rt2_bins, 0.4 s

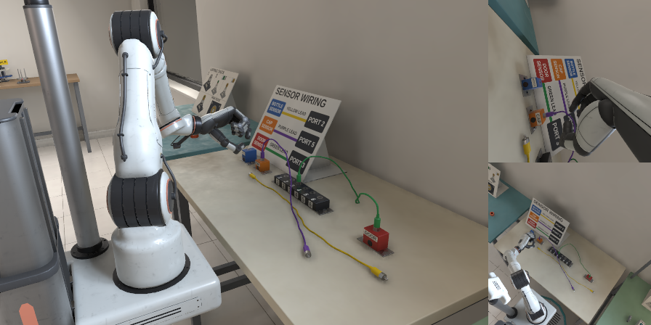R 507 417 120, 70 -39 -60, 70 55 46, 12, tips 24 43 155, 25 91 156, 9 62 105, -14 57 94, -30 55 84. Base. Camera -37 -744 529, 38 85 -35, 90 -43 -4

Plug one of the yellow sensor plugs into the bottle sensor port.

0 119 122 132 167 136 85 233 128 128 128 128 128 128 128 128 128 128 128 128 128 128 128 128 128 128
